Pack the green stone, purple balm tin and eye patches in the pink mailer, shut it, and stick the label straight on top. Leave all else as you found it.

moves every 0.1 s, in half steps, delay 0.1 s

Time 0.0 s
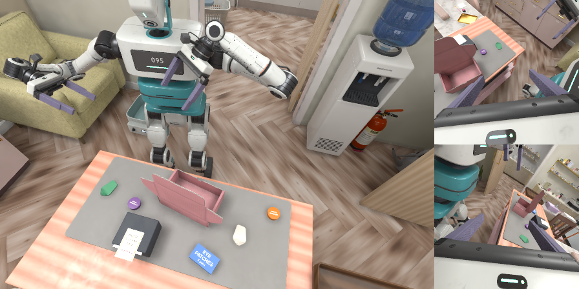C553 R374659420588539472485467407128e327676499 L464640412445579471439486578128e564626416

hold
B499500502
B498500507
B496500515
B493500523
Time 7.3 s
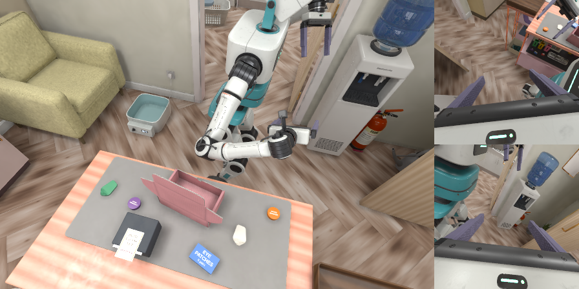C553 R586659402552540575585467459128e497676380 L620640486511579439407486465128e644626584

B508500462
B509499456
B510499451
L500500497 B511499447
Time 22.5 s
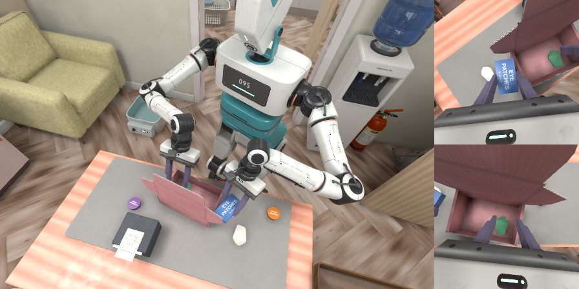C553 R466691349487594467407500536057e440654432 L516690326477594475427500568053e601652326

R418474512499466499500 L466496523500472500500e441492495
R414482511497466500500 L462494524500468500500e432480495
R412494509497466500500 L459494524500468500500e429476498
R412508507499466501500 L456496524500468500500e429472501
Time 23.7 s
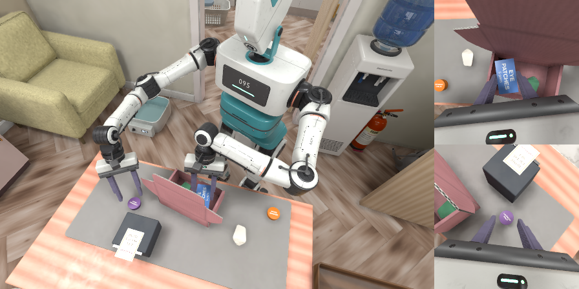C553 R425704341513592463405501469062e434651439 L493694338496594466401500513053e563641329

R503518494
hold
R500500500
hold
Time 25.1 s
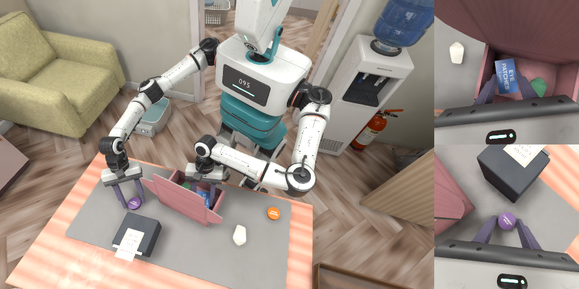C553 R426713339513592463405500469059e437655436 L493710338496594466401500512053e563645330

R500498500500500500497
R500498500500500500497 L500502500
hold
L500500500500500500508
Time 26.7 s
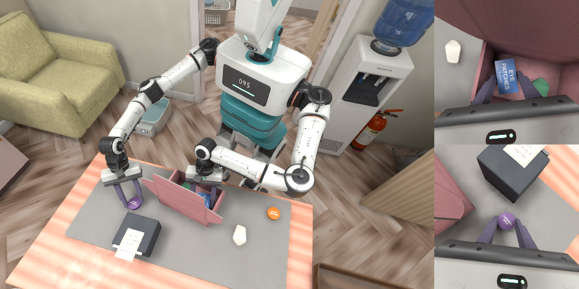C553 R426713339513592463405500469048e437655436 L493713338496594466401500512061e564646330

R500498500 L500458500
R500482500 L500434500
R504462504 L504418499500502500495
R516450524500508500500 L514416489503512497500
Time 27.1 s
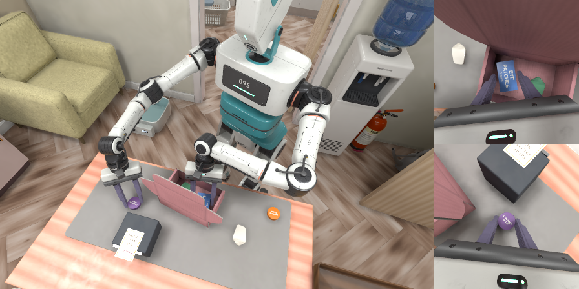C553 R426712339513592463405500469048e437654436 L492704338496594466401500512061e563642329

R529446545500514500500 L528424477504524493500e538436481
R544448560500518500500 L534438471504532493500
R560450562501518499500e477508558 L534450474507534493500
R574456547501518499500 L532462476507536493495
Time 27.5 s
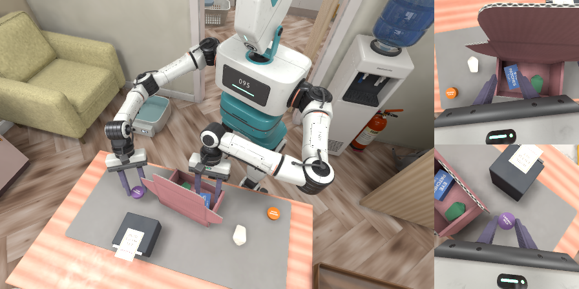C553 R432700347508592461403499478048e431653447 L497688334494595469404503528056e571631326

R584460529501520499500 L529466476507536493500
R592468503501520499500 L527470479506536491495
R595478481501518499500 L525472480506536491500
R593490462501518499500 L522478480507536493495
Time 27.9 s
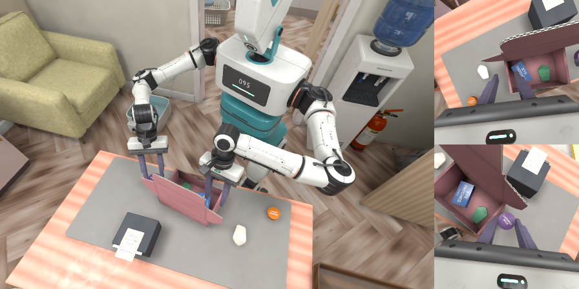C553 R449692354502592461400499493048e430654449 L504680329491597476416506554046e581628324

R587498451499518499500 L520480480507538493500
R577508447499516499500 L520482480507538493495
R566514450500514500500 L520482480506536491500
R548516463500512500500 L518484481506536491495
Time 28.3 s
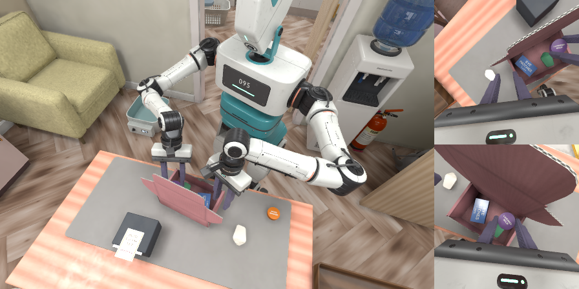C553 R468691344498592461400500506048e438653434 L509675324491598484435507576036e587626323

R528516477499508499500 L517484483507536493500
R510510490 L518484481507536493495
L515484481504536493500
R500500500 L517484483504538493500
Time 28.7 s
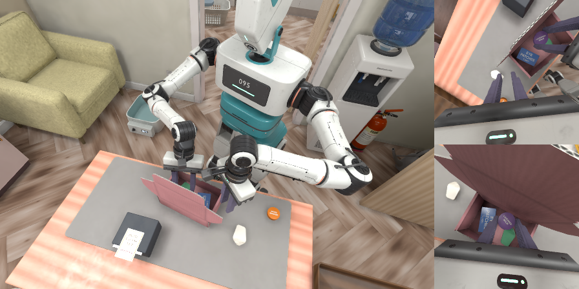C553 R475694338496592461401500512048e444654428 L513671320493599491458505591026e590625323

L515484484507538493500e506476503
L515486484507536493500e503472503
L514486486506534491500e497480503
L511488489504530493500e499478504
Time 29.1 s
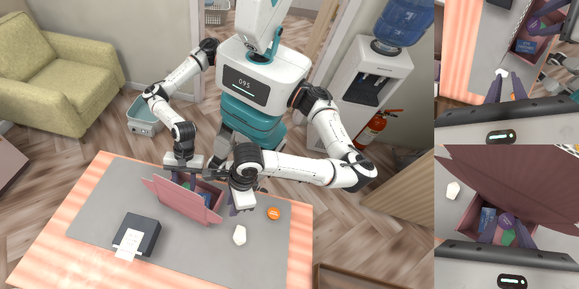C553 R475694338496592461401501512048e444654428 L516668316496600497486503599026e591621324

L510492490504524496500e501476504
L506494494501514499500e499488501
L501498499e500498500
L499500501500500500500
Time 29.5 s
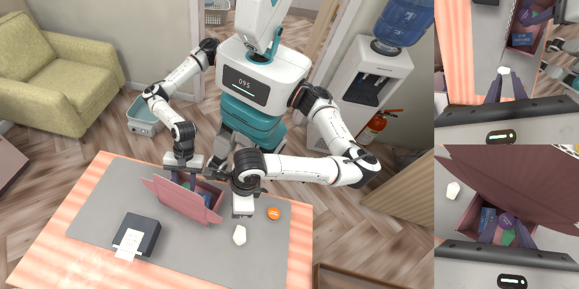C553 R475694338496592461401501512048e444654428 L518666314500600500504500600026e591618324

hold
R500502500 L500500500
R500516500
R500534500
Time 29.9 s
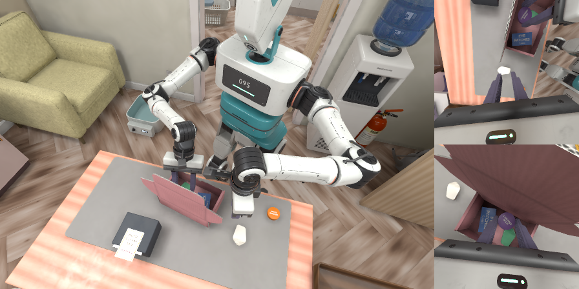C553 R475695338496592461401501512048e444654428 L518666314500600500504500600026e590618324

R500552500
R500560500
R497556500
R500544500
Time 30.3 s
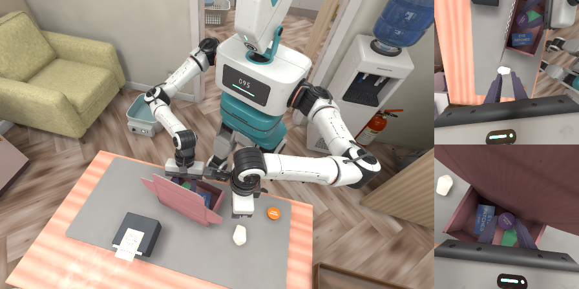C553 R475706338496592461401501512048e444659429 L518666314500600500504500600026e590618324

R500530500
R500522500500500500510
R500510500500500500508
hold
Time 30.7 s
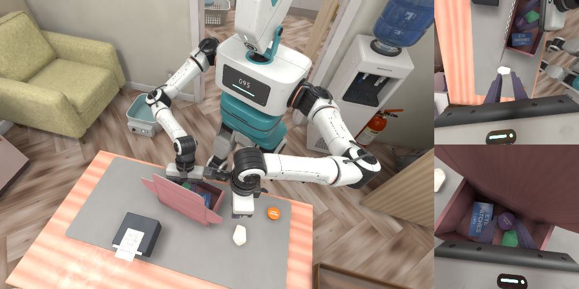C553 R475713338496592461401501512048e445662431 L518666314500600500504500600026e590618324

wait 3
R500500500
hold
hold
R500482500 L489500497500510500500
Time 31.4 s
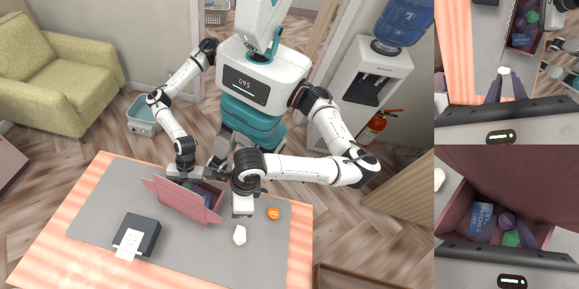C553 R475713338496592461401501512056e445663431 L518666314500600500504500600026e590618324

R500462500 L477498495500522500500
R500440500 L470496493500530500500
R499424501500498500471 L467496493500534500500
R493416510503490503500 L467498493500534500500
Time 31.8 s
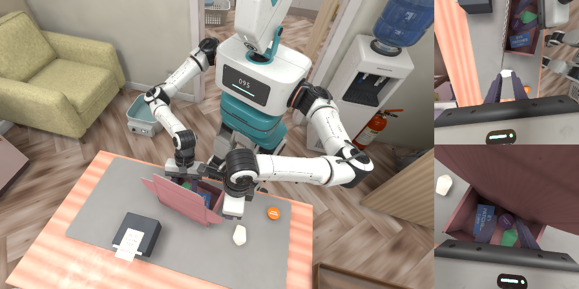C553 R475703338496592461401501512056e444659430 L513665313500600500521500598026e586617325

R483418520507480504500 L467500493499532501500
R476426527510472504500 L473502496499528501500
R469436531510468504500 L482506499497522500500
R468442530510466504500 L492504500
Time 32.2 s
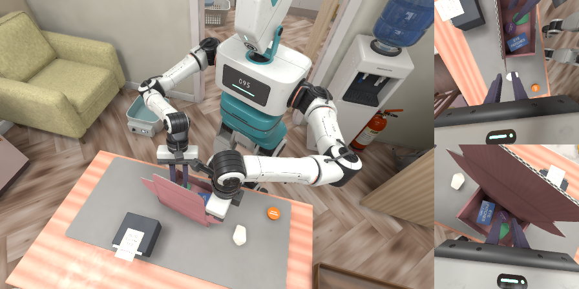C553 R471685343499594465400497495027e440649429 L507665312500600500543500590026e579617326

R466446526511466506500 L497502500500502500500
R466452520511466508500
R466456517510466507500 L500500500
R466458514511466506500
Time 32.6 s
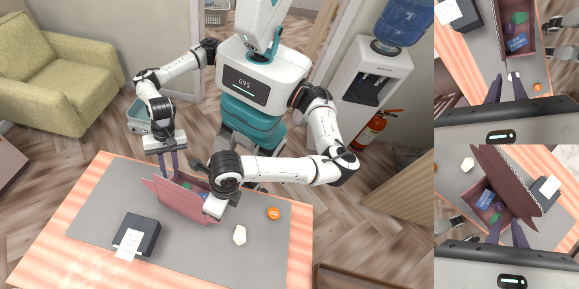C553 R464674348503596473405494469027e437640431 L506666312500600500545500589026e578617326

R463460512511466506500e499450496
R463464506511466506500e503442497
R460468500510468507500e508446491
R460474495510466507500e517454483
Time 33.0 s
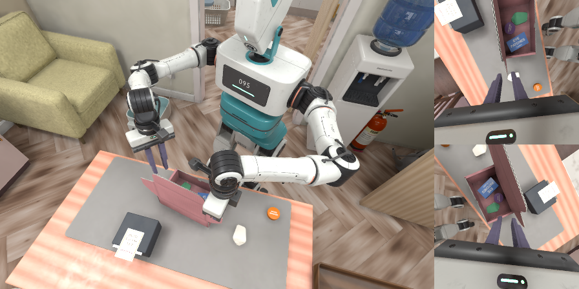C553 R456665351505598482417494445027e437630430 L506666312500600500545500589026e578617326

R460480492510466507500
R460490486510466507500
R463498483510466507500
R469508481510466507500
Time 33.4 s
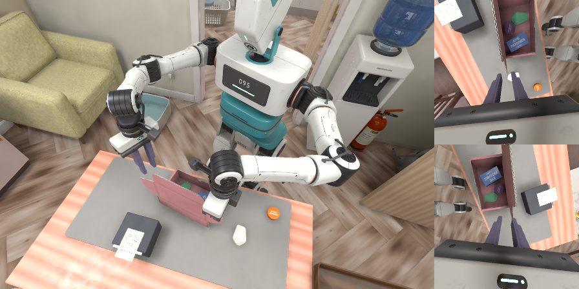C553 R447662348504600491434496425027e442622426 L506666312500600500545500589026e578617326

R474516480510468507500
R484518485507472507500
R494516489506478506500
R499510496503488503500
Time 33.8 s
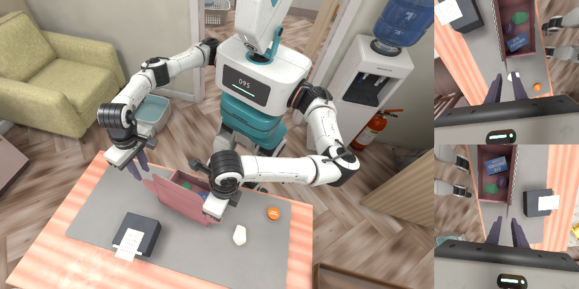C553 R443665345501600499453499412027e451619418 L506666312500600500545500589026e578617326

hold
hold
hold
R504512496 L494512503
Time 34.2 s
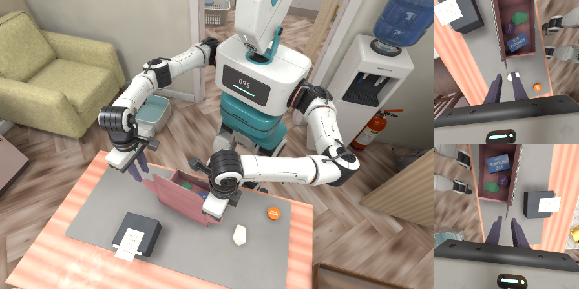C553 R443666345500600500455500410027e453619416 L506666312500600500545500589026e578617326

R511526494500500500490 L489524506500500500490
R513536493 L486536506
R511540494 L487542504
R510534496 L492536506
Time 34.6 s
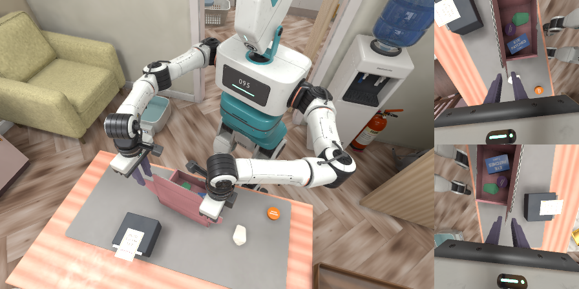C553 R445672343500600500455500410019e453621416 L504672313500600500545500589023e577619326

R506524497 L494524503
L499510501
R500504500 L499502501
hold
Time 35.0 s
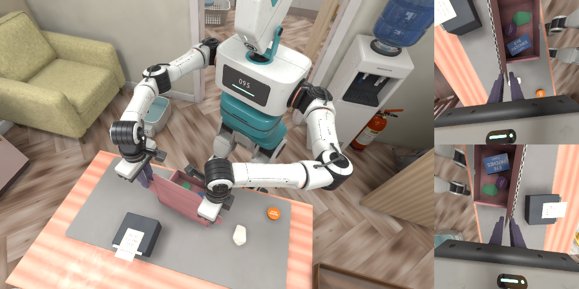C553 R446676343500600500455500410017e452625416 L503676314500600500545500589016e576622325

R500500500500500500484 L500500500500500500484
hold
hold
hold
hold
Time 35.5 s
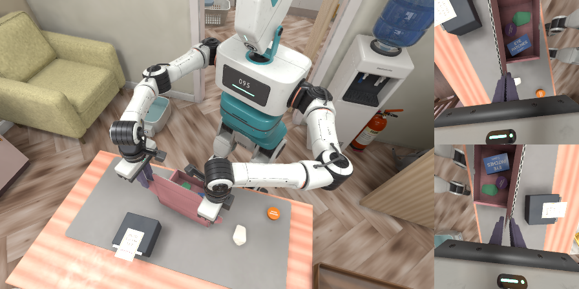C553 R446676343500600500455500410011e452625416 L503676314500600500545500589002e576622325

hold
R500500500500502500500
R503500503500512500500 L500500503500488500500
R503500506500524500500 L503500506500476500500
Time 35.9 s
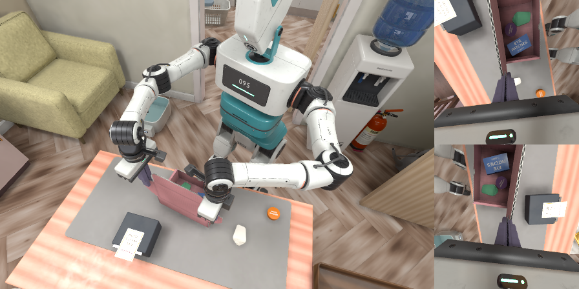C553 R446676343500600500454500411002e452625416 L503676314500600500544500590002e576622325

R504500507500532500500 L503500508500468500500
R506500508500536500500 L502500510500464500500
R507500507500538500500 L502500510500462500500
R507500507500538500500 L502500510500462500500
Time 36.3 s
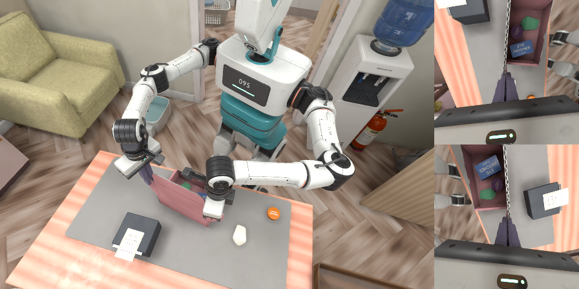C553 R447676344500600499434499425002e449625418 L503676316500600499521501598002e577622325

R510500507500538500500 L502500510500462500500
R510500507500538500500 L500500511500462500500
R509500506500538500500 L499500510500462500500
R509500506500536500500 L499500510499464501500
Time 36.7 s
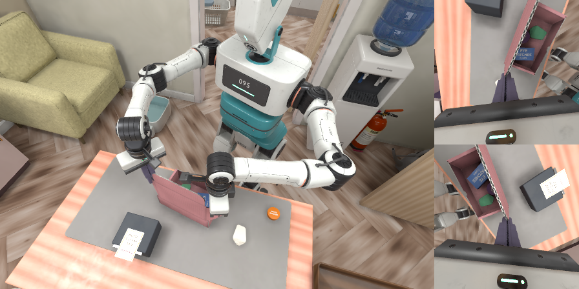C553 R449676346500600499415499447002e447626420 L504676318500600499492501600002e578622325

R511500506500536500500 L497500511499464501500
R511500506499538501500 L497500511499462501500e501488501
R511500506497538500500 L497500511497462503500e504488501
R513500504497538500500 L496500513497462503500e506498500
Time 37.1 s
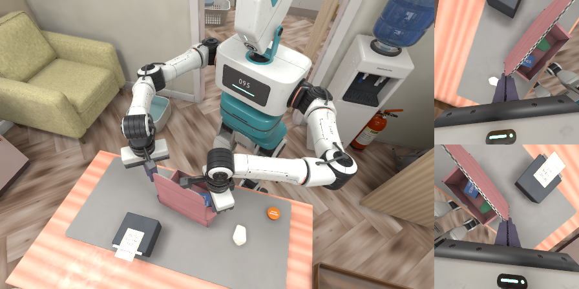C553 R451676347499600498404498473002e446627421 L503676320499600498464502593002e578621325

R513502504496538501500 L496502513497462503500
R513502504494536500500 L496502513496464504500
R513502504493536501500 L497502514494464506500
R513502504492536500500e487514513 L497502514494464506500
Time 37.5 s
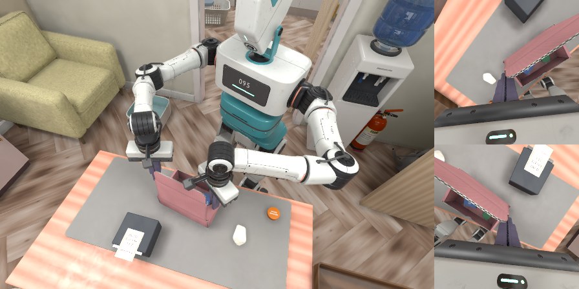C553 R453677348497600494400497501002e443629423 L503677323497600494440503580002e579620325

R513504507492536500500e487518513 L494504514493464507500
R513504507489536500500 L494504514493466510500
R514504506487534502500 L497506514492466511500
R514506506486534500500 L497506514489466511500
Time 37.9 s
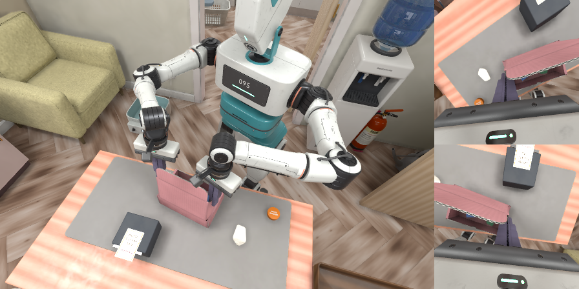C553 R456677349493599487404497528002e440632427 L502677326493599487420502561002e580620325

R514510508482530502500 L499508516486470514500
R513512513477524506500 L502512518482476516500
R511514517472514509500 L506516520476486516500
R512520520470506513500 L510520521470496516500
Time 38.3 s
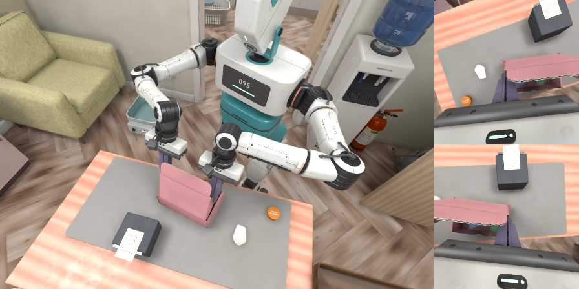C553 R459679351486595472412501547002e436636433 L502679330486595472410499543002e582620325

R509522520469502514500 L512522520468498516500
R509524520470500516500 L510524518469500514500
R507524518472498517500 L510526515468502513500
R506524517473496519500 L509524514469504512500e472512503
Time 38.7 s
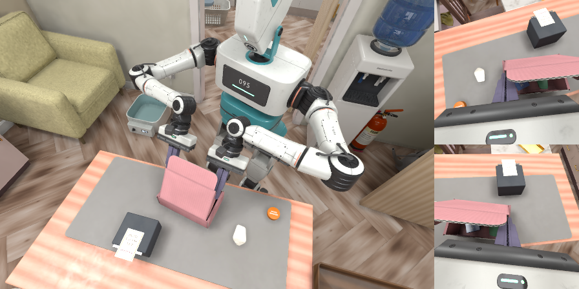C553 R461684356474582450412502548002e430642443 L504684334474583450410499543002e583621324

R504522513478496514500 L507522510473502510500e468510505
R503518508482498510500 L506518508480500509500
R501510504490500504500 L501510504489500506500
R501502501499500501500
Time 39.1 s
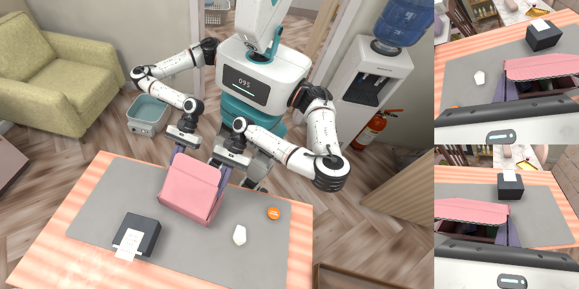C553 R462688358467569436411500545002e428649451 L505688336467570436411500545002e577624325

hold
L501500499500500500500
R501500499500500500512
hold
hold
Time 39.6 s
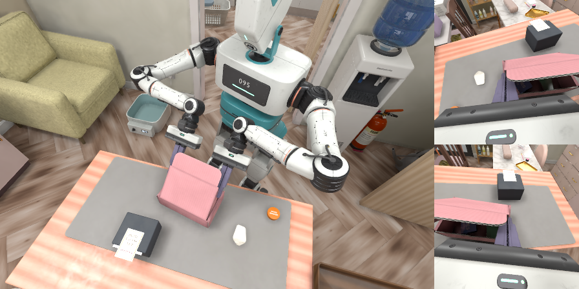C553 R462688358467569436411500545002e428649451 L505688336467569436411500545002e576625325

R500500500
R500498503501500499500
R506488514510500496500
R512478528520500491500
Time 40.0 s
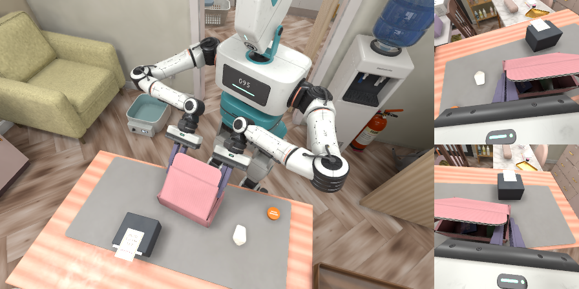C553 R462688358468570436411500545014e428649451 L505688336468569436411500545002e576625325

R513472538527500487500
R506472545530500484486
R485476547528500483500
R468476544525498480500
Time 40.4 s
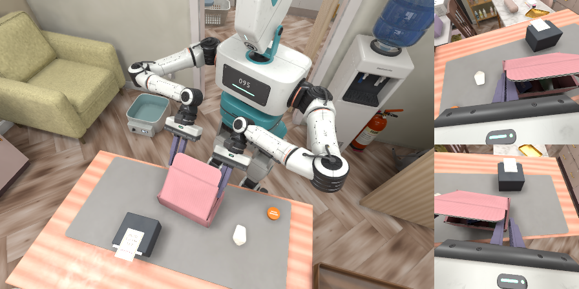C553 R464683366475582449411500545014e427643450 L505688336468569436411500545002e576625325

R486452537517494474500
R520428528508492469500
R550420507505492466500
R566428484507492465500
